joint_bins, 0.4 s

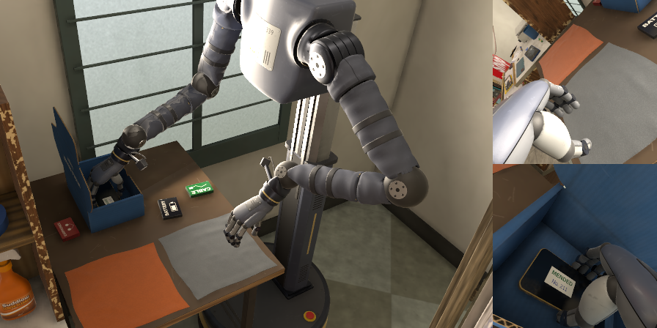R joints 8 13 -23 80 -3 -48 26, 531 -185 19, 2 -4 -100, 100 2 2, 69, tips 13 4 124, 21 87 125, 4 88 126, -13 83 121, -27 84 109. L joints -8 59 -60 127 -21 -57 76, 272 209 91, 2 3 -100, -99 16 -2, 50, tips 15 -14 124, 21 -79 126, 4 -79 126, -12 -80 122, -27 -82 109. Torso joints 889. Base. Camera 822 1012 1086, -44 -66 -61, -86 51 7

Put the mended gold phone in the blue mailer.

128 128 128 128 128 128 128 207 128 120 128 128 136 128 128 134 128 128 134 128 128 132 128 128 128 128 128 128 128 128 133 128 128 128 128 128 128 128 128 128 128 128 128 128 128 128 128 128 128 128
